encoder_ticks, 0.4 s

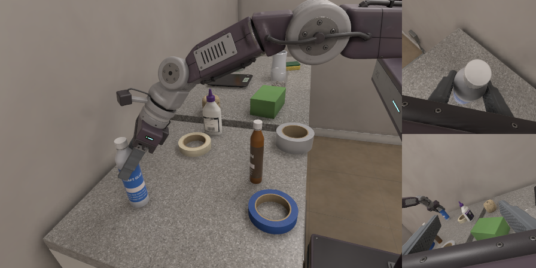R joints 92 53 103 56 100 40, 264 -430 273, 84 54 -7, 49 -80 -34, 110. L joints 7 76 38 154 -34 41, 724 332 124, 53 31 -79, 50 -86 0, 48. Torso joints 766. Camera 355 682 490, 35 -77 -53, -93 -36 -9
3099,2654,3215,2685,3185,2502,110,2128,2911,2478,3802,1666,2512,48,766

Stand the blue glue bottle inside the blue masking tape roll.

3100,2654,3214,2684,3186,2502,110,2128,2880,2496,3808,1654,2504,39,766
